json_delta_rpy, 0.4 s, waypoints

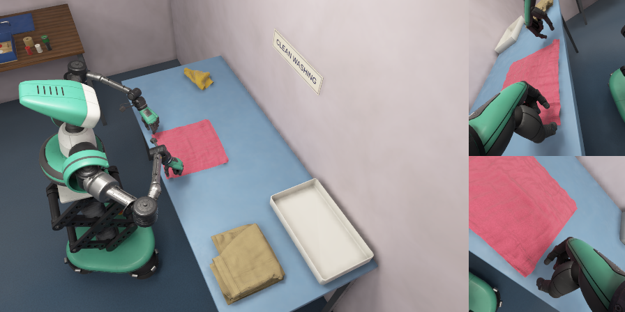R 408 -151 857, -27 -2 -96, 96 7 -27, 17, tips 15 25 125, 15 69 126, 6 44 74, -10 40 66, -21 39 59. L 397 184 855, 0 0 -100, -39 92 0, 17, tips 14 -24 124, 15 -69 125, 6 -44 75, -10 -40 66, -21 -39 59. Base. Camera 208 -1248 2320, 28 57 -77, 91 -42 2

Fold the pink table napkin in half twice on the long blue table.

{"right": {"position": {"x": 0.3, "y": -2.7, "z": 21.0}, "rotation": {"roll": 0.5, "pitch": -5.5, "yaw": -0.1}, "thumb": {"thumb_x": 0.1, "thumb_y": -0.7, "thumb_z": 0.2}, "index": {"index_x": -0.8, "index_y": -0.1, "index_z": 0.0}, "middle": {"middle_x": 0.0, "middle_y": 0.1, "middle_z": 0.3}, "ring": {"ring_x": -0.4, "ring_y": 0.1, "ring_z": 0.1}, "little": {"little_x": 0.4, "little_y": 0.0, "little_z": 0.3}}, "left": {"position": {"x": -0.1, "y": 0.2, "z": 22.2}, "rotation": {"roll": -0.1, "pitch": 0.0, "yaw": 7.2}, "thumb": {"thumb_x": 0.1, "thumb_y": 0.3, "thumb_z": 0.0}, "index": {"index_x": -0.1, "index_y": -0.2, "index_z": 0.0}, "middle": {"middle_x": -0.1, "middle_y": 0.7, "middle_z": -0.1}, "ring": {"ring_x": 0.0, "ring_y": -0.1, "ring_z": 0.4}, "little": {"little_x": 0.6, "little_y": 0.2, "little_z": -0.3}}, "base": {"forward": -0.2, "left": 0.0, "turn_left": 0.0}}
